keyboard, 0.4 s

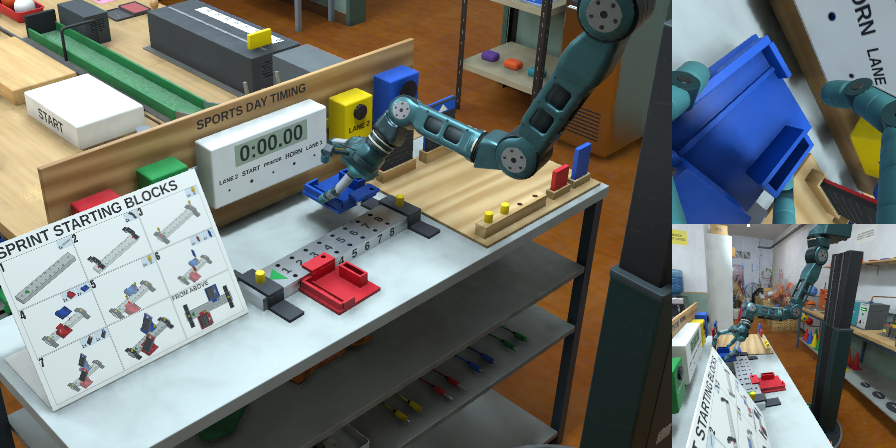R -5 1014 1842, -53 66 53, 37 -38 85, 100, tips 0 -68 152, 35 20 152, -58 34 153. Base. Camera 1132, 0 53 85, 100 0 0

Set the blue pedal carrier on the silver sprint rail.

> a27 f27 s15 i1 j1 x15 middle -1 -1 0
